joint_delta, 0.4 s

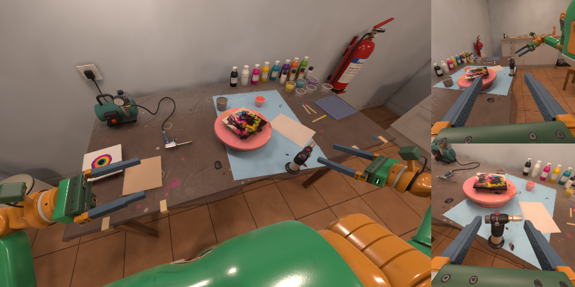R joints -31 39 75 79 -76 86 -74, 273 -462 180, 86 26 -44, 30 -95 3, 80. L joints 2 34 18 111 -60 88 -59, 313 106 272, 13 -99 -7, -99 -13 2, 80. Torso joints 774. Camera 123 -23 586, 59 -18 -79, -29 -96 0

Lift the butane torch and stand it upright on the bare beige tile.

R482507503493485500507500
